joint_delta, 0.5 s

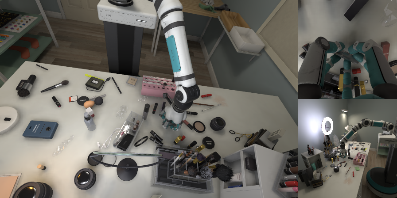R joints -31 71 61 0 48 -36, 645 345 36, 1 0 -100, 39 92 0, 29, tips 0 -23 145, 15 -5 142, 15 15 144, -14 18 145, -23 -6 145. Torso joints 720. Base. Camera 974 160 661, -60 9 -80, -4 99 14

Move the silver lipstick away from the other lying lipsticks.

R500529479506494480485t500505498i500500499m493497497r505494496l509502496
